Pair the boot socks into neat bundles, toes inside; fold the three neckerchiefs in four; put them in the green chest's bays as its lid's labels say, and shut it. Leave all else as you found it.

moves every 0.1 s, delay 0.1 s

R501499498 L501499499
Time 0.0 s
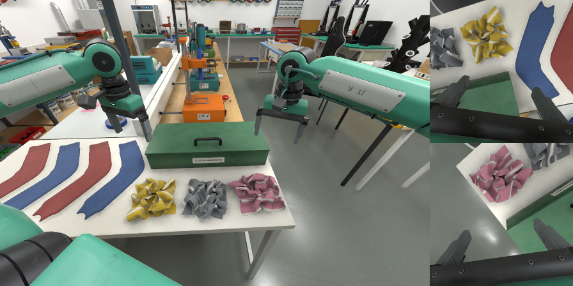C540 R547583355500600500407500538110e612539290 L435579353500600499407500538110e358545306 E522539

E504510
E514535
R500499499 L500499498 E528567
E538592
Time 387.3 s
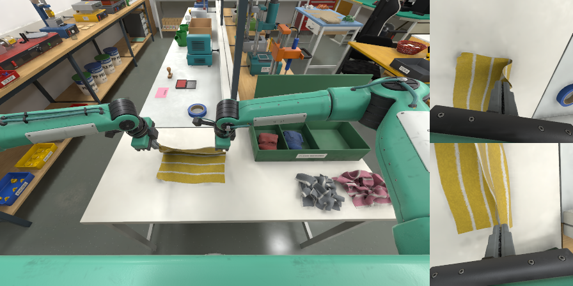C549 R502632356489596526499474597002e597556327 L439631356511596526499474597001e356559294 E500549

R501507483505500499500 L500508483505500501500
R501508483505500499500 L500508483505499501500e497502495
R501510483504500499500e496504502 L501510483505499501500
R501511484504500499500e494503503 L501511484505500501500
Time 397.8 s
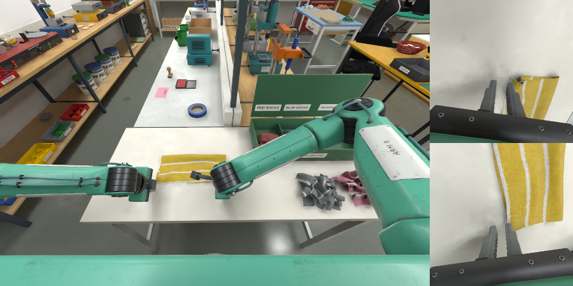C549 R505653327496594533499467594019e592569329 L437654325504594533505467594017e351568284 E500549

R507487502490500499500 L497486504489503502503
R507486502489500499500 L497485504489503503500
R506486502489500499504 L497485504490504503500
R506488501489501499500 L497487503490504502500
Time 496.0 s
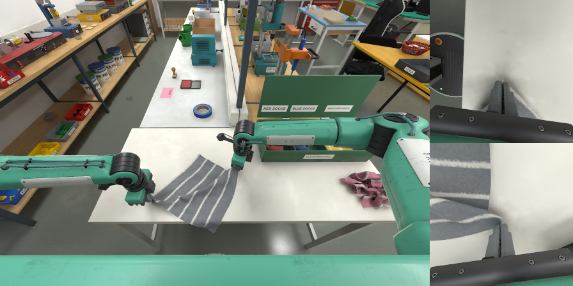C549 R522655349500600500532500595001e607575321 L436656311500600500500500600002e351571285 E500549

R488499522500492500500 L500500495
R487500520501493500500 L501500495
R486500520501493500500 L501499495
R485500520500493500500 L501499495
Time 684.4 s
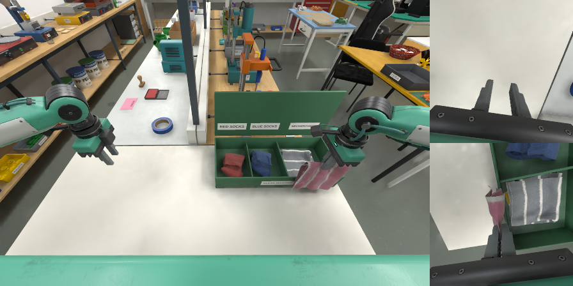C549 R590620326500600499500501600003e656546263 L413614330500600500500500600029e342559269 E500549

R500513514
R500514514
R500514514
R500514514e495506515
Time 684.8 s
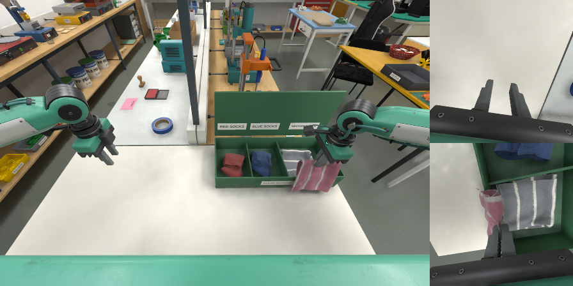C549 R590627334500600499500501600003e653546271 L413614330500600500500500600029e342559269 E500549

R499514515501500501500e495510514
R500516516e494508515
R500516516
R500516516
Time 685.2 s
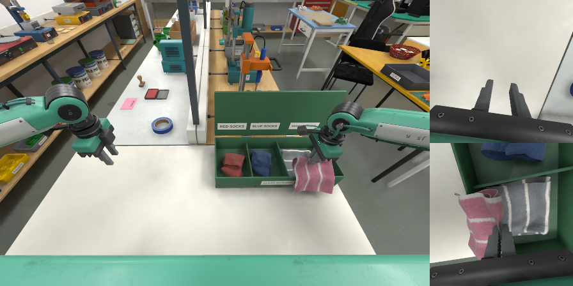C549 R590634341500600500500500600003e651549277 L413613330500600500500500600029e342559269 E500549

R500516515
R500512512
R500507508
R500503504
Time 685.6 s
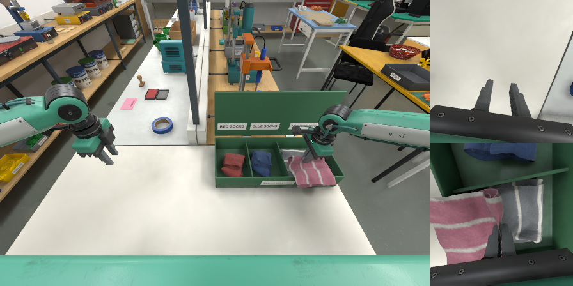C549 R590640346500600500500500600003e648550282 L413613329500600500500500600029e342559269 E500549

hold
hold
hold
hold
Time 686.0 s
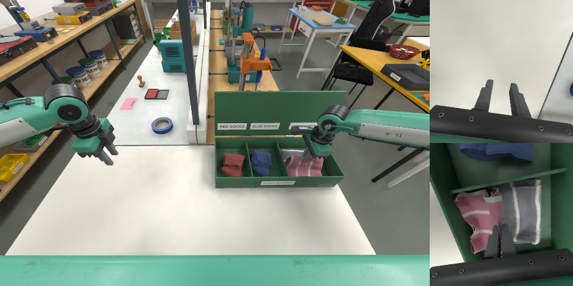C549 R590640347500600500500500600003e648550282 L413613330500600500500500600029e342559269 E500549

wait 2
R500501502501500500500
R500503505502500500500
R500505509502500500500
R500507512502500499500
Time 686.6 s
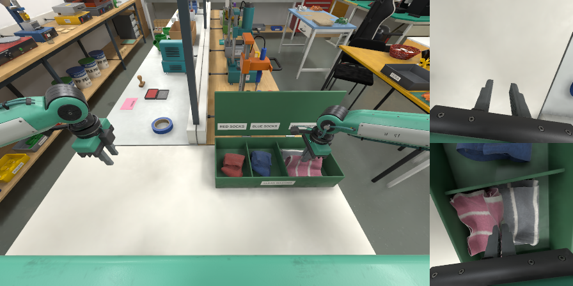C549 R590641349500600502500498600003e647551284 L413613330500600500500500600029e342559269 E500549

R500508513503500499500
R500507512503501500500
R500506511504501500500
R500506510505500500500
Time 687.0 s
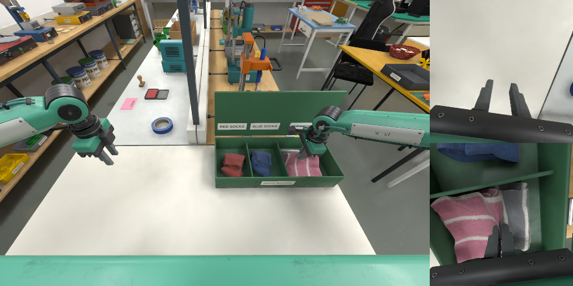C549 R590645355500600506500494600003e646552287 L413613329500600500500500600029e342559269 E500549

R501506510505500500500
R501505509505500500500
R500504507505500500500
R499502505505500500500
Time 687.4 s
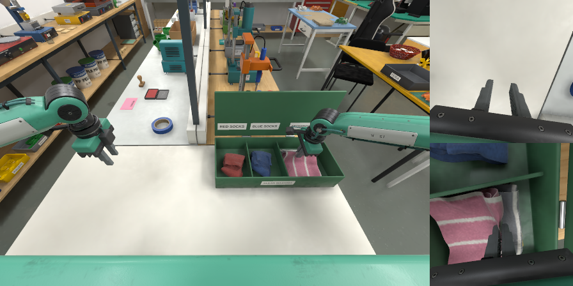C549 R590647359500599512500488599003e645553288 L413613329500600500500500600029e342559269 E500549

hold
hold
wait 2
R501500499
hold
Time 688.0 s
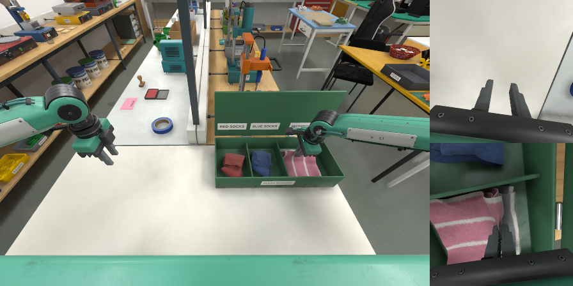C549 R590648360500599515500485599003e645553288 L413613329500600500500500600029e342559269 E500549

R501499499
hold
hold
hold
R501500501502501501500
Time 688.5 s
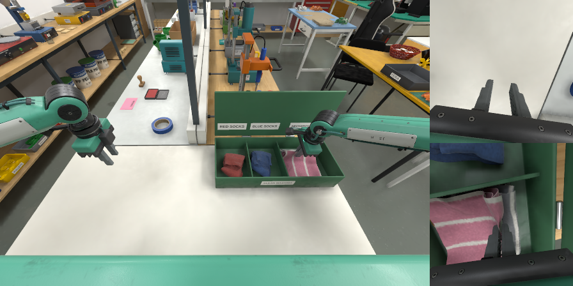C549 R590648360500599515500485599003e645554288 L413613329500600500500500600029e342559269 E500549

R501501502503501501500
R501501503504500500500
R501500504504499500510e500498500
R501499503504500500507e500498500
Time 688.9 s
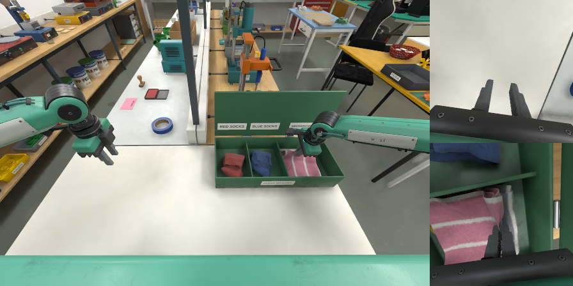C549 R591648361500598520500480598007e646553287 L413613330500600500500500600029e342559269 E500549

R500498503505500500511
R500498503505500500500
R500499503505500500512
R499498504505500500500
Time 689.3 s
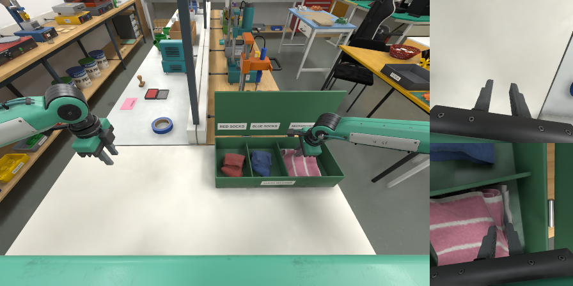C549 R591648363500596527500473596028e646554286 L413613330500600500500500600029e342559269 E500549

R499498504505500500500
R500498504505500500500
R500498504505500500500
R500498505504500500500
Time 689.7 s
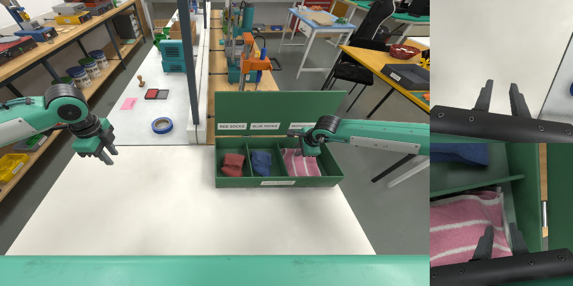C549 R590648365500594534500466594028e647555285 L413613330500600500500500600029e342559269 E500549

R500498506504500500500
R500498505505500500500
R500497503505500500500
R501494499502500500500
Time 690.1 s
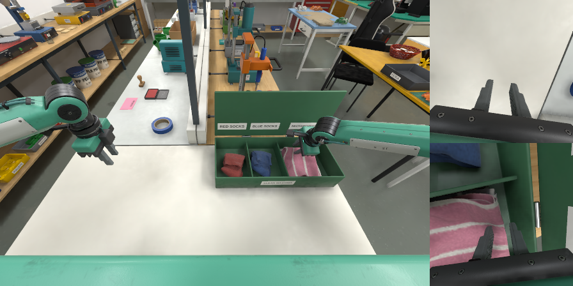C549 R590647368500592540500460592028e647555284 L413613329500600500500500600029e342559269 E500549

R500490496498500500500
R500485495497500500500
R500481494497500500500
R500479492497500500500e501489497
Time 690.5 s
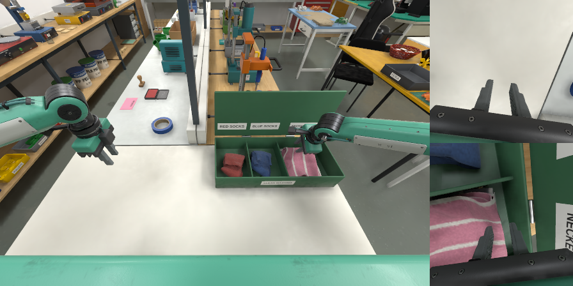C549 R591643367500593537500463593028e648554283 L413613329500600500500500600029e342559269 E500549

R500478491497500500500
R500478488494500500500
R500479484492500500500
R500478480492500500500
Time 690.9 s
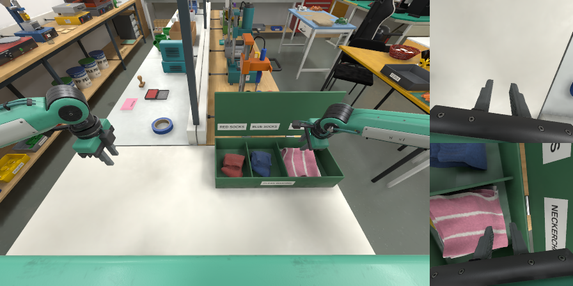C549 R591633362500596529500471596028e650550280 L413614330500600500500500600029e342559269 E500549

R500478476491500500500
R500479476491500500500
R500481477491500500500
R500486482491500500500
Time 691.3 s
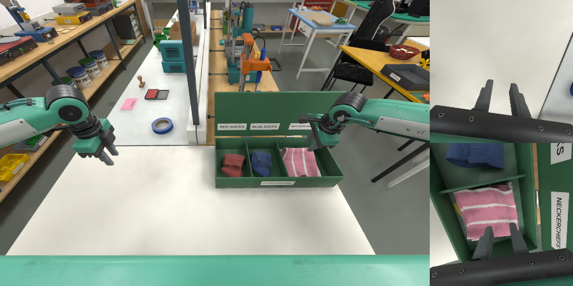C549 R590624352500599516500484599028e651547275 L413614330500600500500500600029e342559269 E500549

R500490487492500500500
R500495493495500500500
hold
hold
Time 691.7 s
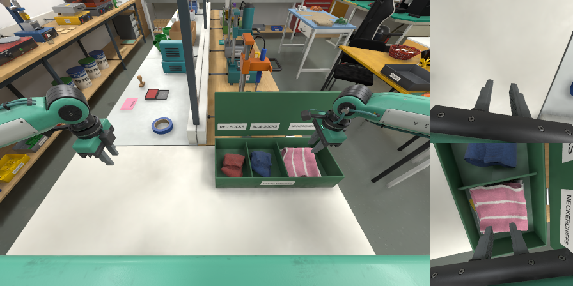C549 R590622348499600509500491600028e651546275 L413614330500600500500500600029e342559269 E500549

R498502502502500500494
R494505506504500500488
R490509510504500499500
R487512515505500499495e490497519
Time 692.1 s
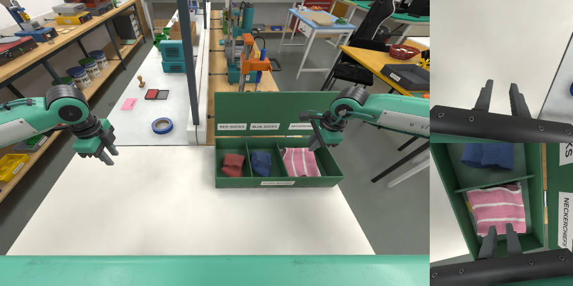C549 R589623351500599512500488599016e651547277 L413614330500600500500500600029e342559269 E500549

R484515518505500500500
R483517519505500500496
R484519518505500500500
R486520516505500500495
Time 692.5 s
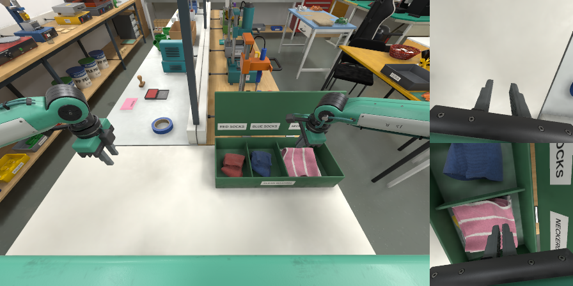C549 R581631360500598520500480598005e645547287 L414614330500600500500500600029e342559269 E500549

R489520512505500500500
R493519509505500500500
R497519505
R499521502
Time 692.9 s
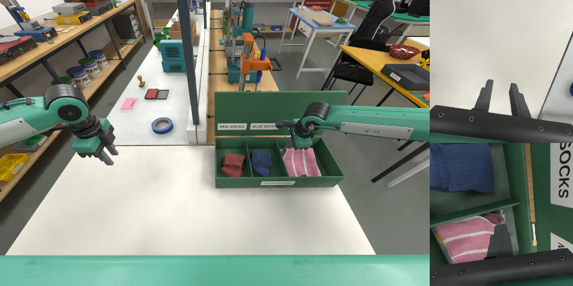C549 R578640364501597525500475597000e642551293 L413614329500600500500500600029e342559269 E500549

R500522501e494507509
R500522500e494507508
R500517500e496506506
R501512500
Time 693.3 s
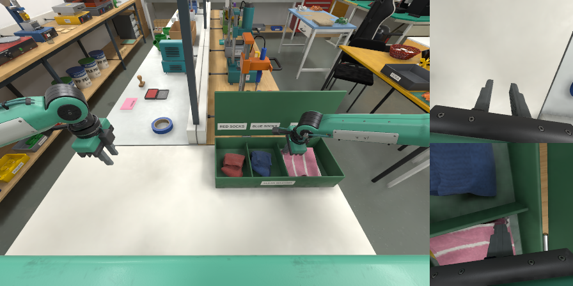C549 R578648364501597525500475597000e640552295 L413613329500600500500500600029e342559269 E500549

hold
R500502498
hold
hold
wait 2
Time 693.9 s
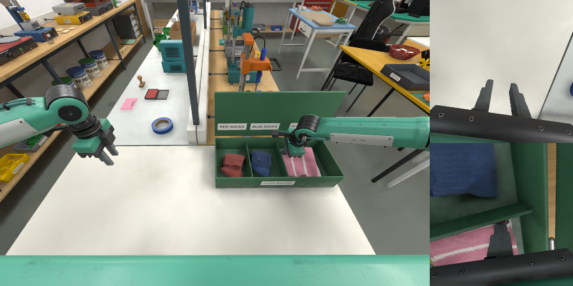C549 R578651365501597525500475597000e640555296 L413614329500600500500500600029e342559269 E500549

hold
R500501499
R500503499
R500504499
R500504499
R500504499
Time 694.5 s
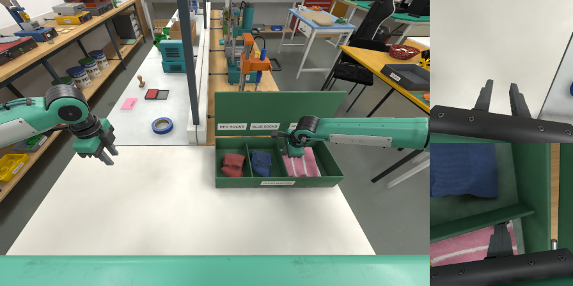C549 R578653365501597525500475597000e639555296 L413614329500600500500500600029e342559269 E500549

R501504499
R501504500
R501505500
R501499499
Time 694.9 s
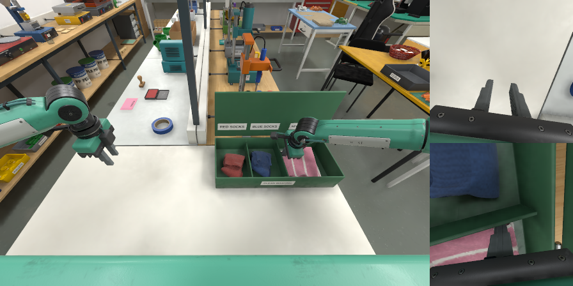C549 R578654365500597526500474597000e639556297 L414614330500600500500500600029e342559269 E500549

hold
hold
hold
hold
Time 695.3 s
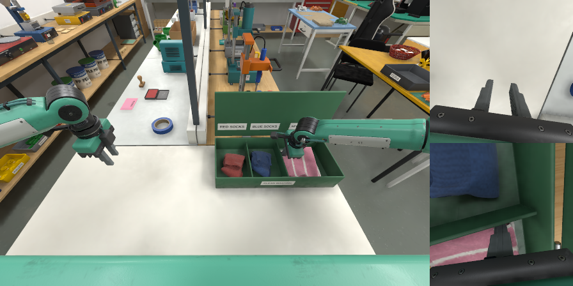C549 R578654365500597525500475597000e639556296 L414614330500600500500500600029e342559269 E500549

hold
R501496499
R501491499
R500484499501500501500
R500479498
R500476497
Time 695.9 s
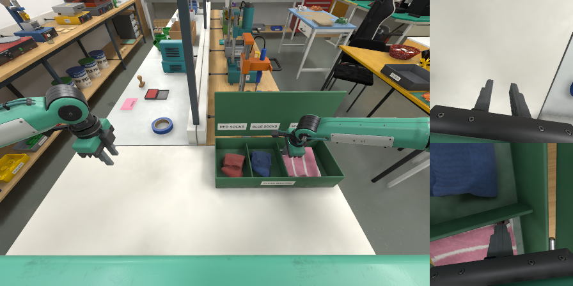C549 R578649365500597526500474597000e641554294 L413614329500600500500500600029e342559269 E500549

R500475497500500500510
R501473495498500500508
R502471490495500500503e502486495
R502469485494500500500
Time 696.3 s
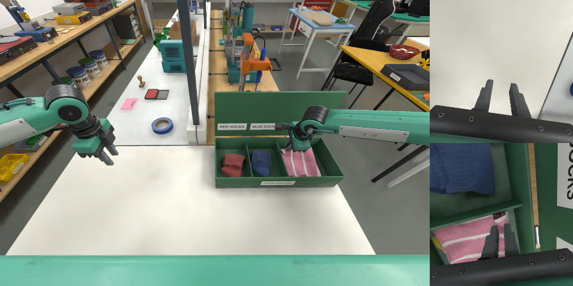C549 R578640363500597525500475597006e643551292 L413614329500600500500500600029e342559269 E500549

R503467482494500500512
R504468481494500500500
R503471481494500500506
R502478485494500500500
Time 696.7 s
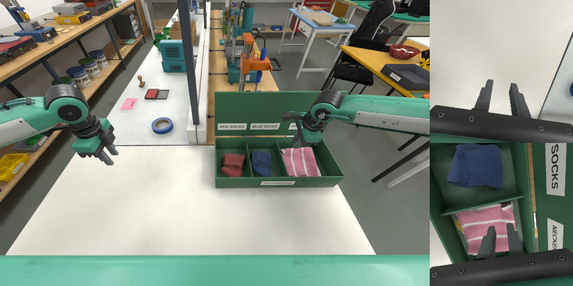C549 R579626357499599517500483599019e645545286 L413614329500600500500500600029e342559269 E500549

R502485489494499500500
R501492494
hold
hold
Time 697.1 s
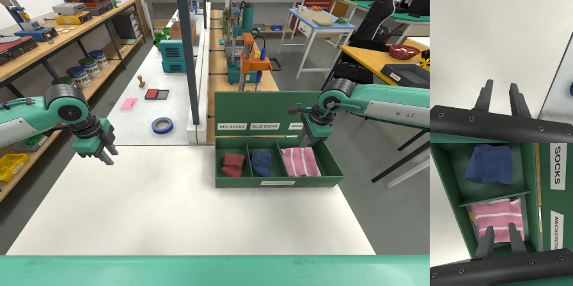C549 R580619352499600509499491600025e646544284 L413614330500600500500500600029e342559269 E500549

hold
R498494499499501499500
R495488499498501499500
R491480501497500500500e492487509
R489472501497500500500
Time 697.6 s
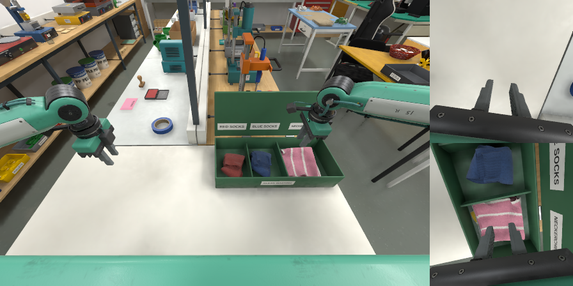C549 R578616352500600507500493600025e645541286 L413614330500600500500500600029e342559269 E500549

R486465502497500500500
R484462502497500500500
R482459503497500500500
R482460504497500500500
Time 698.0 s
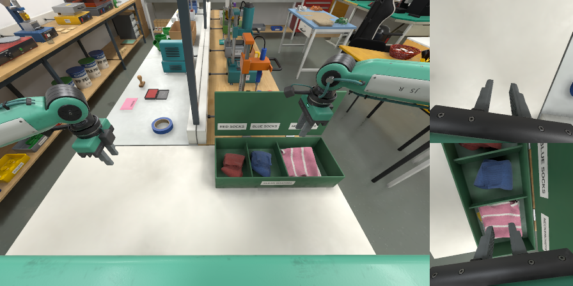C549 R573603353500600503500497600025e641536289 L413614329500600500500500600029e342559269 E500549

R482461505497500500500e483479514
R484465506497500499500
R486472506498500499500
R488480507497500500500
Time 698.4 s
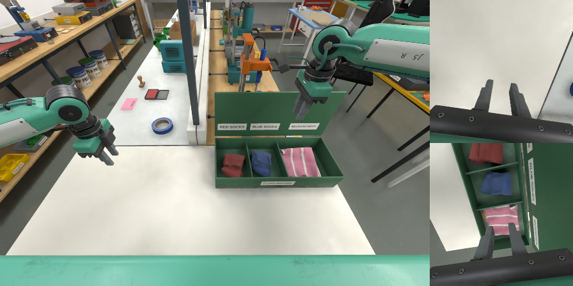C549 R566587356500600499500501600025e635528294 L414614330500600500500500600029e342559269 E500549

R491486512496500500500
R492491517495500500500
R492494525495500500500
R493494531495500500500
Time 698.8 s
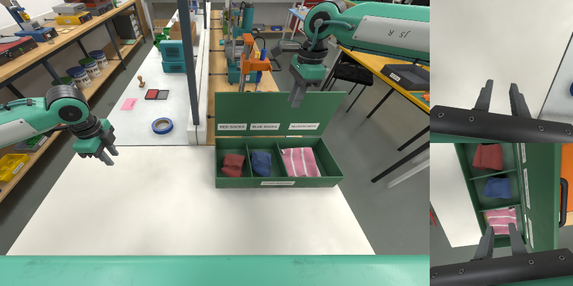C549 R560580363501600491500509600025e625525303 L413614329500600500500500600029e342559269 E500549

R494494534494500500500
R495495535494500500500e465500526
R496497532495500500500
R498497528496500500500
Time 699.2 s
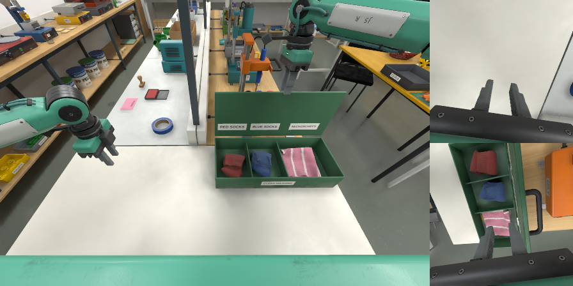C549 R558578378501598482500518598025e611525314 L414614329500600500500500600029e342559269 E500549

R500501523497500500500
R501504520497500500500
R501508519498500500500
R500511518498500500500
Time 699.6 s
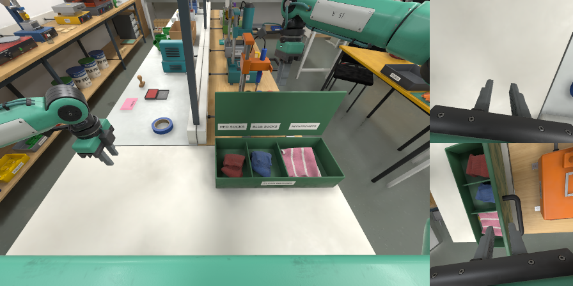C549 R557579389500597477500523597025e602528320 L414614329500600500500500600029e342559269 E500549

R501512516498500500500
R501512514498500500500
R501509509
R501506505499500500500
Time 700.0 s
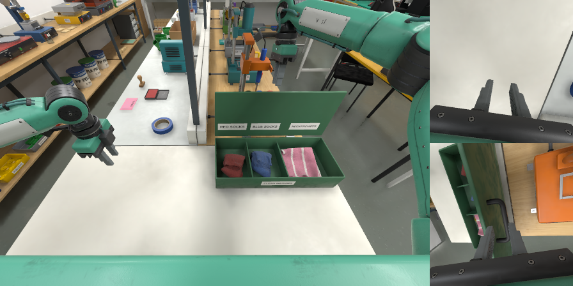C549 R557584395500596473500527596025e595532324 L414614329500600500500500600029e342559269 E500549

R502502501499500500500
hold
hold
R502501497
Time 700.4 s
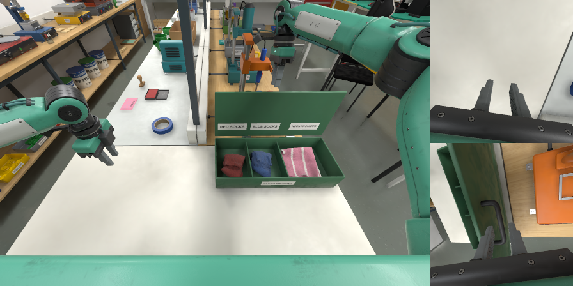C549 R557586397500596472500528596025e593533325 L414614329500600500500500600029e342559268 E500549

R505504495
R506507493
R506509493
R504510493
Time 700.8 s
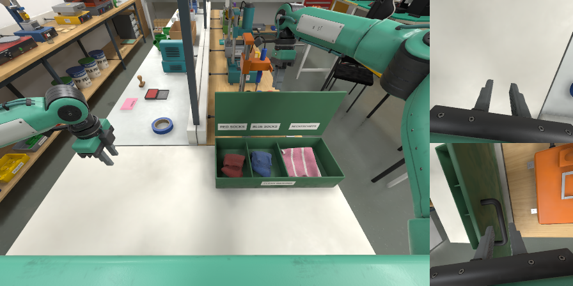C549 R559588395500596472500528596025e595534325 L414614329501600500500500600029e342559269 E500549

R502512494
R501513494
R501515494
R501515494
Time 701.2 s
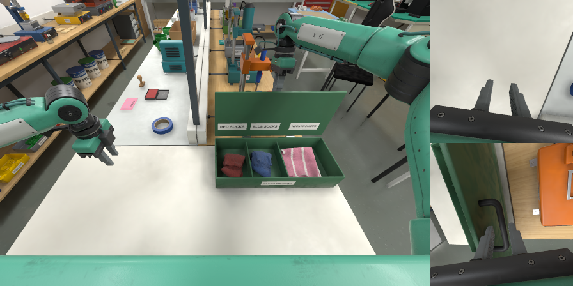C549 R559595393501596472500528596025e600536324 L414614329501600500500500600029e342559269 E500549

R501514495
R501510496e499503501
R500506497
hold
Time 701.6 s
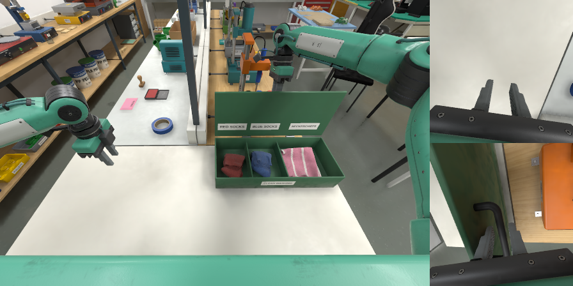C549 R559599392500596472500528596025e601538323 L414614329500600500500500600029e342559269 E500549

hold
hold
R502499499500499500497
R502499499500499501500
R501499499500500501497
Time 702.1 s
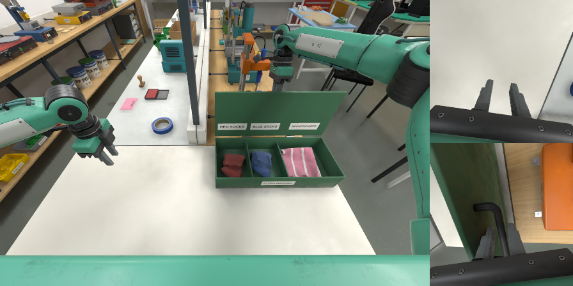C549 R559600392500596472499528596022e601538323 L414614329500600500500500600029e342559269 E500549

hold
R501499498500500500497
hold
R501499499500500500497
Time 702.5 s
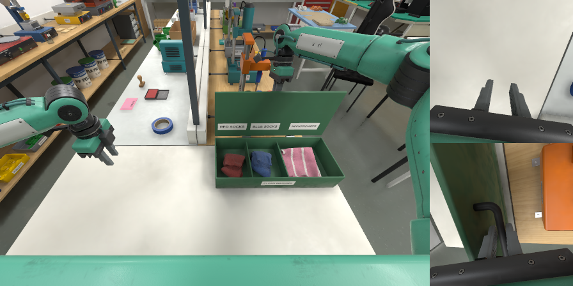C549 R560600392500596472499528596016e601538323 L414614329500600500500500600029e342559269 E500549

hold
R501500498500500500497
hold
R501500498500500500497
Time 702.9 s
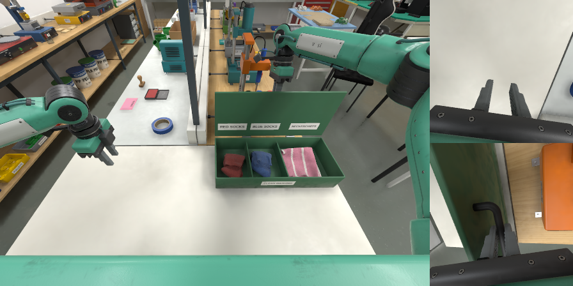C549 R560600392500596472500528596012e601538323 L414614329501600500500500600029e342559269 E500549

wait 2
R501499496501499500500
R501498493502500500500
R501497490503500500500
R501497489
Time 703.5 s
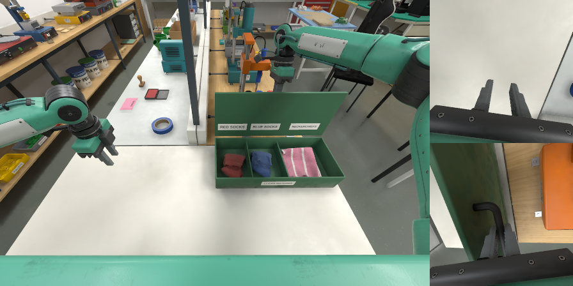C549 R560599391500597474500526597012e603537322 L414614329501600500500500600029e342559268 E500549

R501497489502499500500
R501497489502499500500
R501497488503500500500
R501497487503500500500
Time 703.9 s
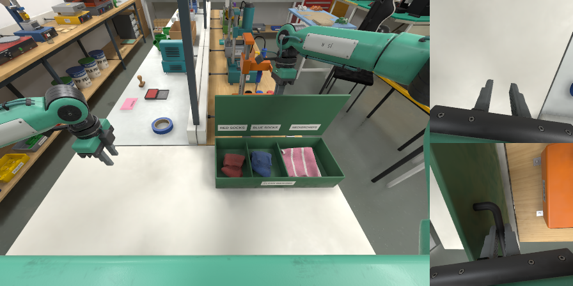C549 R560598387500597478500522597012e608535319 L414614329501600500500500600029e342559268 E500549

R501497486503499500500
R501497486503499500500
R501497485503500500500
R501498485503500500500
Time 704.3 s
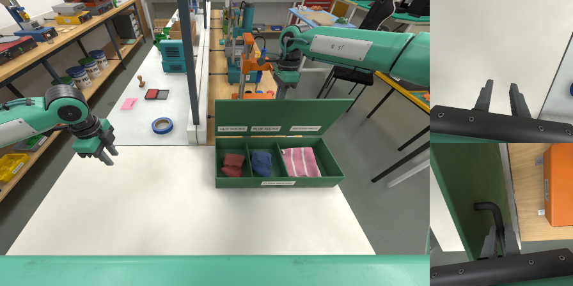C549 R560597381500599483500517599012e614534316 L414614329501600500500500600029e342559269 E500549

R501498484503499500500
R501499483504499500500
R501500483504499500500
R501500483504500500500e510496491
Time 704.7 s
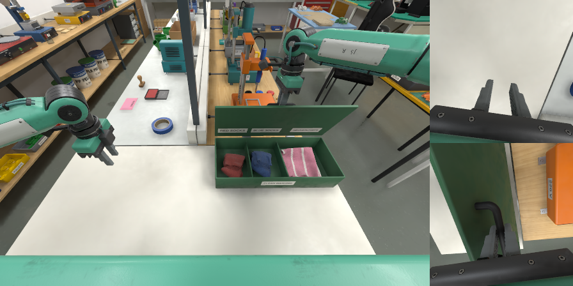C549 R560597375500599489500511599012e620533311 L414614329501600500500500600029e342559269 E500549

R501501483504500500500e509495491
R501501483504499500500
R501502482504499500500
R501503482504500500500
